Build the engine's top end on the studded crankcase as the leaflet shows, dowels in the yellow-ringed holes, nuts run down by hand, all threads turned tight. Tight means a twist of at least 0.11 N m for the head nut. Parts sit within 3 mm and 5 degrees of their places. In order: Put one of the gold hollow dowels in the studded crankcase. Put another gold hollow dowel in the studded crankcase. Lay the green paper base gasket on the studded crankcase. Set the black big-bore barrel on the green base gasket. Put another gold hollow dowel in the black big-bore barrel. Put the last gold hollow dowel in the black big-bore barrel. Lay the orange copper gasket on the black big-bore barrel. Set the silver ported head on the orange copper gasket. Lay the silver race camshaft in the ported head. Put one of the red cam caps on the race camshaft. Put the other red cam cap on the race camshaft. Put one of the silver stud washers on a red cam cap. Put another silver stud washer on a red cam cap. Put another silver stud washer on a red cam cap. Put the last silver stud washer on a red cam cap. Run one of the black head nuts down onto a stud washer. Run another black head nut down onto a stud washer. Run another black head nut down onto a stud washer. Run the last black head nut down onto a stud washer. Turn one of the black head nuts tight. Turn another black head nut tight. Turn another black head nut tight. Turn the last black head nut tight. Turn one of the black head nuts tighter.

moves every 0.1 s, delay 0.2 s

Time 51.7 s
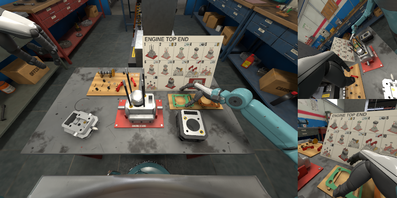C555 R551615330435576500491492599092t515494624i521600626m504601625e621587243 L428547311499600503410500456010t515472625i515435626m506457574e371539254 E500555

L494499501
hold
hold
hold
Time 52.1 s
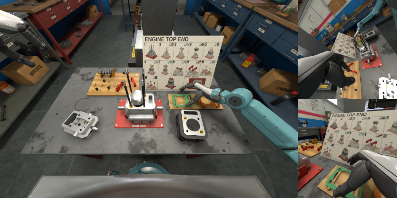C555 R551615330435576500491492599092t515494624i521600626m504601625e621587243 L423546311501600500414500450010t515472625i515435626m506457574e371539252 E500555

R500508500
R499517499
R499519499
R499515500
R500509500
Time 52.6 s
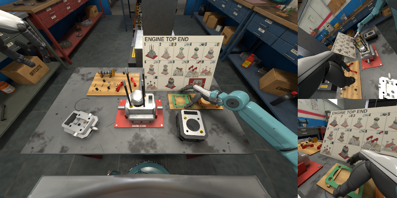C555 R551620330436576500491492599092t515494624i521600626m504601625e620588242 L423546312500600500414500450010t515472625i515435626m506457574e371539252 E500555

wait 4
R500501500
hold
hold
Rt501503500
Rt502511502
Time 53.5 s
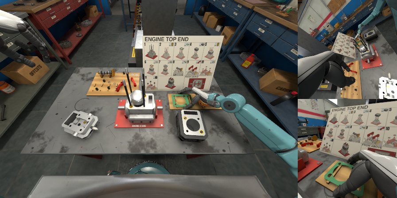C555 R551622330436576501491492599091t516494624i521600626m504601625e619589242 L423546312500600500414500450010t515472625i515435626m506457574e371539252 E500555

Rm500494500
Rt501511501
Rt501511501
hold
hold
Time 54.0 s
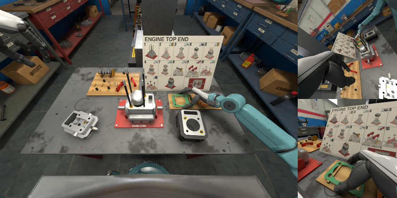C555 R551623330436576501491492599083t517502625i521600626m504599625e619589242 L423546312500600500414500450010t515472625i515435626m506457574e371539252 E500555

hold
Rt500507500
hold
hold
R500494501
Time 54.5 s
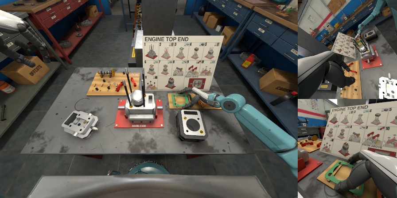C555 R551623330436576500491492599081t518504626i521600626m504600625e619589242 L423546312500600500414500450010t515472625i515435626m506457574e371539252 E500555

R499486500
R493477498
R486471495
R481464494
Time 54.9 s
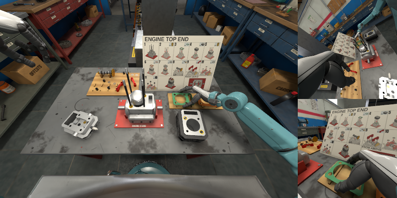C555 R549617330436576500491492599081t518504626i521600626m504600625e620588243 L423546312500600500414500450010t515472625i515435626m506457574e371539252 E500555

R478458493
R476456492499499500500
R476456492
R476457492
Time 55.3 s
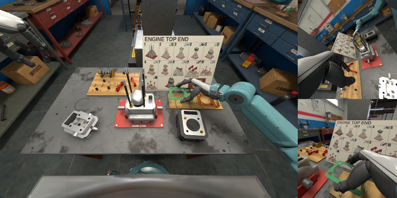C555 R540600327436577500491492599081t518504626i521600626m504600625e619588249 L423546312500600500414500450010t515472625i515435626m506457574e371539252 E500555

R477456492
R476456492
R476456492
R476456492
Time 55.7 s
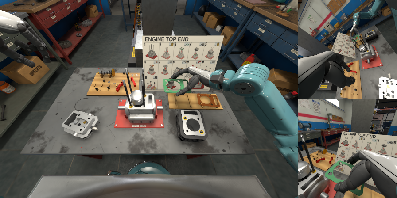C555 R530581323436577500491493599081t518504626i521600626m504600625e613586262 L423546312500600500414500450010t515472625i515435626m506457574e371539252 E500555

R476456492
R476456492
R475459492
R468469489
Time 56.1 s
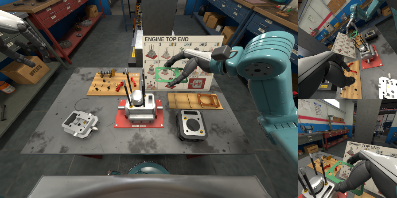C555 R521564320436577500491493599081t518504626i521600626m504600625e606581275 L423546312500600500414500450010t515472625i515435626m506457574e371539252 E500555

R461482487
R458495486
R459504486
R467508488501500501500
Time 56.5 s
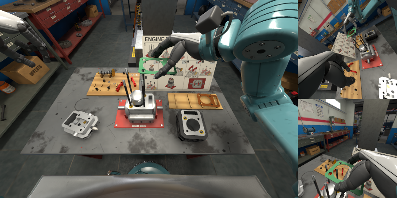C555 R504553314436577499490493599081t518504626i521600626m504600625e588571293 L423546312500600500414500450010t515472625i515435626m506457574e371539252 E500555

R476508492
R488505496
R496502499
hold
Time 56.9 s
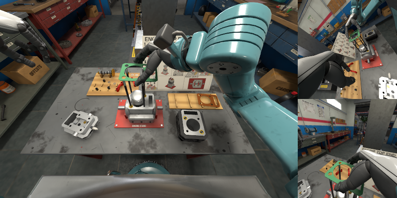C555 R493556310435576500491492599081t518504626i521600626m504600625e580572295 L423546312500600500414500450010t515472625i515435626m506457574e371539252 E500555

hold
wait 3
R500502500501499497500
R500505501502499495500
R500508501
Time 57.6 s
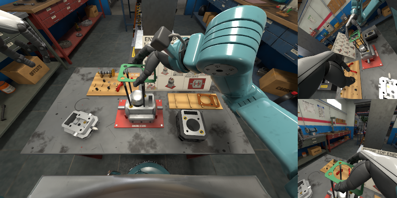C555 R493556310436576500490492599081t518504626i521600626m504600625e579572295 L423546312500600500414500450010t515472625i515435626m506457574e371539252 E500555

R501510500500500501500
R501516500500500508500
R502522500500500513500
R502528500500500511500
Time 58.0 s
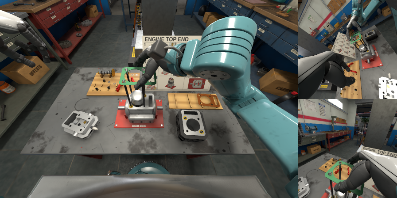C555 R493560311437577501489490599081t518504626i521600626m504600625e580573295 L423546312500600500414500450010t515472625i515435626m506457574e371539252 E500555

R501532500500500507500
R500535499500500504500
R499538498
R499538499
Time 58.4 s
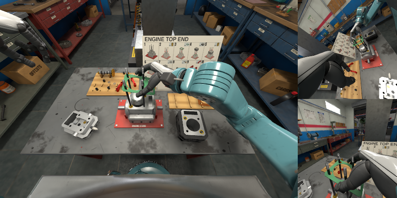C555 R494572311426568501491489599082t518504626i521602625m504600625e588587283 L423546311500600500414500450010t515472625i515435626m506457574e371539252 E500555

R499537499e511513478
R499532498500499499500
R499526499
R499517499500500498500
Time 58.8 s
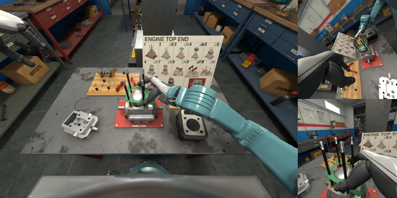C555 R494588311426567501491489599082t518504626i521602625m504600625e593595272 L423546311500600500414500450010t515472625i515435626m506457574e371539252 E500555

R499511499
R498508499500500498500
R498507499
hold
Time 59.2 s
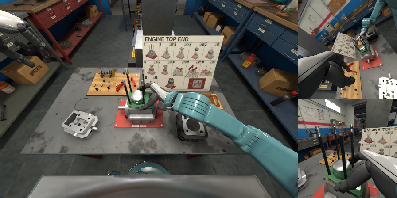C555 R494594311427569501491489599082t518504626i521602625m504600625e594597268 L423546312500600500414500450010t515472625i515435626m506457574e371539252 E500555

R499502498500500499500
hold
hold
Ri501505498
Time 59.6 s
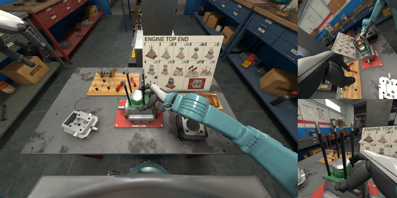C555 R494595311428569501491489599080t519506626i521603625m504600625e594597267 L423546312500600500414500450010t515472625i515435626m506457574e371539252 E500555

hold
Ri501505498
R499500500t498504500i502505498
Ri502505498
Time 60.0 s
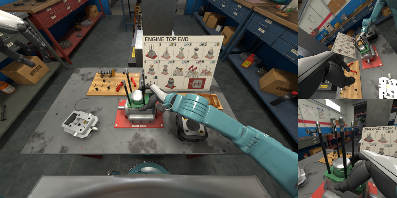C555 R494596311428569501491490599082t519506626i521607623m504600625e594598267 L423546312500600500414500450010t515472625i515435626m506457574e371539252 E500555

Ri501505498
Ri500505497
hold
hold
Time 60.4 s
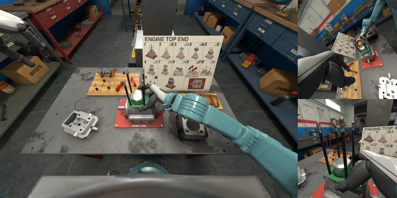C555 R493596311428570501491490599085t518506625i523613621m504600625e594598268 L423546312500600500414500450010t515472625i515435626m506457574e371539252 E500555

hold
hold
R500501501502500500500
R500501501503500500500
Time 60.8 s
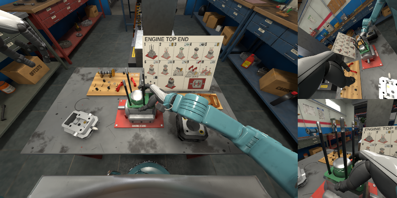C555 R493596311428570501491490599087t518506625i523616619m504600625e594598268 L423546312500600500414500450010t515472625i515435626m506457574e371539252 E500555

R500502501503500500500
R500502501503500500500
R500502501i499498501
hold
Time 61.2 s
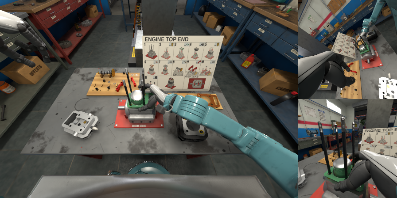C555 R493596311428569503491486599088t519505625i523616619m504599625e594598267 L423546312500600500414500450010t515472625i515435626m506457574e371539252 E500555

Rm500496500
Ri500499501
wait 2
R500500502i500502499
R500499502
hold
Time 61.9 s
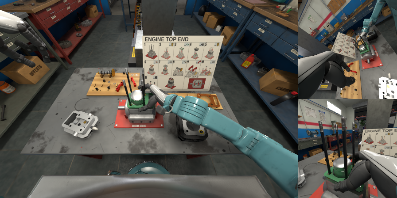C555 R493596311428569504491485598087t519504625i522613620m504599625e594598266 L423546312500600500414500450010t515472625i515435626m506457574e371539252 E500555

hold
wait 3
R500500502t499503500m500498500
Rt500501500m500499500
R500500503t500499500i500501500m500501500
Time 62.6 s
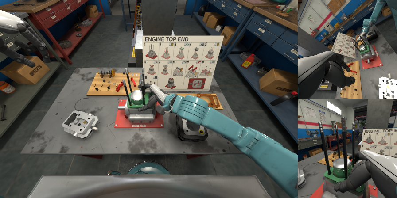C555 R493595311428569504491485598088t519504625i522616619m504599625e594598267 L423546312500600500414500450010t515472625i515435626m506457574e371539252 E500555

Rt500499500i500502499m500502500
Rt500499500i500503499m500503500
R500500501t499499501i500503499m500504500
Rt498489498i500498501m500506500
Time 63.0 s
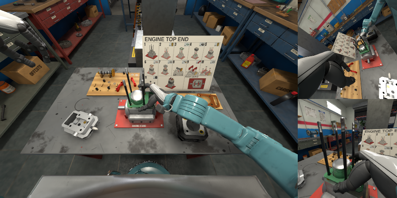C555 R493595312428569504491485598093t519501625i522617619m504600625e594598267 L423546312500600500414500450010t515472625i515435626m506457574e371539252 E500555

Rt496486497i499492504
Ri499490505
Rt498495499i499492504
Ri500494503
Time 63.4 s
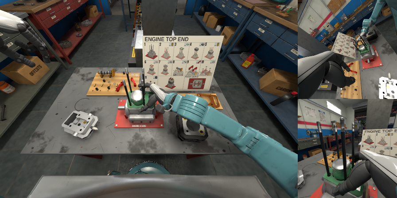C555 R493595312428569504491485598096t517490623i522614620m504606625e594598267 L423546312500600500414500450010t515472625i515435626m506457574e371539252 E500555

Ri500496502
Ri500496501
R500498500i500497501
R499497500i500497501
